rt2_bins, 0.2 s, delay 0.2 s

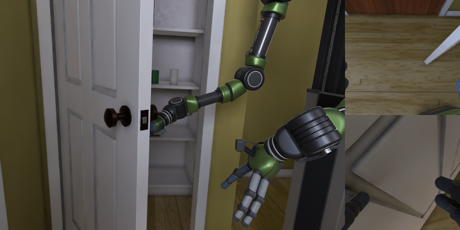R 670 -249 920, 72 -17 -68, -43 -87 -24, 80, tips 0 -49 146, 12 47 147, -12 47 147. L 534 239 945, 52 -14 -84, -33 -94 -4, 126, tips 0 75 145, 12 -74 147, -12 -74 147. Camera 864 668 1262, -35 -91 -23, -94 35 5

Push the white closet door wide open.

0 157 133 153 124 123 128 91 128 128 128 128 128 128 128 128 128 128 128 128 128 128 128 0 128 128 128 128 128 128 128 128 128
